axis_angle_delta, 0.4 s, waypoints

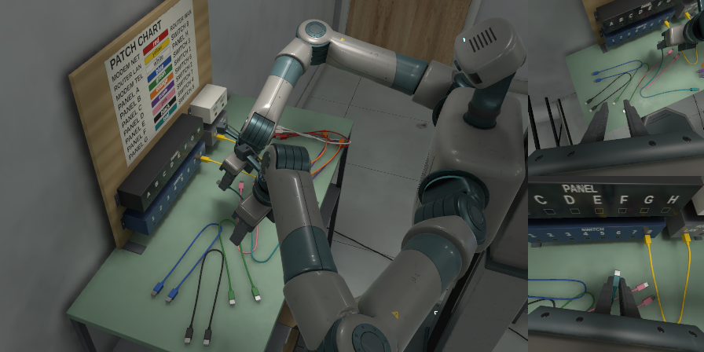R 647 37 86, 41 -10 -91, -22 -98 1, 14. L 474 335 262, 36 -10 -93, -27 -96 0, 36. Base. Camera 211 977 1054, 24 -70 -67, -94 -34 2

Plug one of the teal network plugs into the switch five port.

right position: 6.6 2.4 -1.3; rotation: 0.02 -0.03 1.00 12.5; gripper: 0.0
left position: 0.0 0.0 0.0
